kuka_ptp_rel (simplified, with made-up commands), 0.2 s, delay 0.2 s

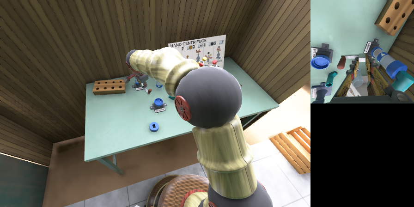R joints -40 16 22 81 -18 43 93, 609 414 111, 39 5 -92, 60 74 29, 21. Torso joints 55. Base. Camera 48 212 716, 57 13 -81, 22 -98 0

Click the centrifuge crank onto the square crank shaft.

PTP_REL {A1 1.77, A2 -4.53, A3 1.20, A4 4.05, A5 4.16, A6 -5.38, A7 1.12}
GRIP(13.2)
